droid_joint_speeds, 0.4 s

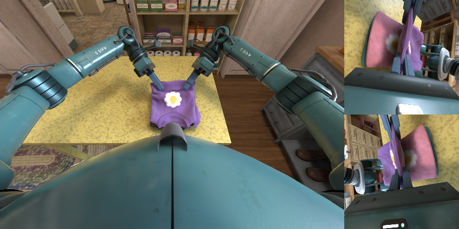R joints 67 22 -63 63 -70 96 139, 491 -57 911, -43 58 -69, 85 1 -52, 8. L joints 70 23 -70 63 -65 92 138, 489 48 909, -44 -57 -69, -85 1 53, 8. Torso joints 366. Base. Head 0 56. Camera 100 0 1281, 56 0 -83, 0 -100 0

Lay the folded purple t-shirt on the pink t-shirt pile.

[0.04, -0.18, -0.05, -0.42, -0.01, 0.10, -0.18, 0.96, 0.00, -0.17, -0.03, -0.38, 0.00, 0.09, -0.19, 0.96, 0.000, 0.000, 0.000, 0.000, 0.00, 0.00]
